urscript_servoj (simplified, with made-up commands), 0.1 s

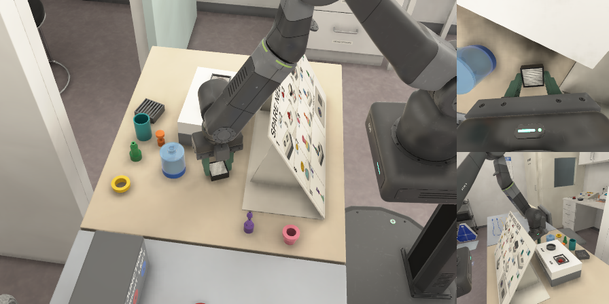R joints -11 58 91 0 32 82, 548 26 821, 0 0 -100, -94 -33 0, 45. Torso joints 524. Base. Camera 511 755 1737, 1 -65 -76, -100 -3 1
servoj([-0.1880, 1.0038, 1.5821, -0.0006, 0.5579, 1.4225])
rq_move(151)
set_torso([0.524])
set_base([0.000, 0.000, 0.0000])

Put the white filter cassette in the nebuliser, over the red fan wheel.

servoj([-0.1878, 0.9955, 1.5846, -0.0006, 0.5640, 1.4222])
rq_move(160)
